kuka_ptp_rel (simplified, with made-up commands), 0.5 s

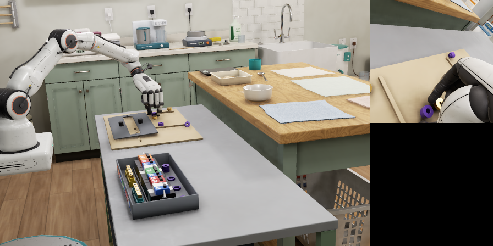R joints -40 48 66 -65 92 84, 666 333 35, 0 -1 -100, 50 -86 0, 23, tips 22 35 177, 21 97 178, 9 61 105, -14 57 93, -31 55 84. Torso joints 405. Base. Camera 339 -1883 605, 20 94 -27, 97 -23 -5

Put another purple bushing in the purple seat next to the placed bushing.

PTP_REL {A1 0.01, A2 0.00, A3 0.06, A4 0.01, A5 -0.06, A6 0.05}
GRIP(9.4)
SET_thumb({thumb_x -0.4, thumb_y 10.0, thumb_z 0.0})
SET_index({index_x 0.4, index_y -8.1, index_z 1.0})
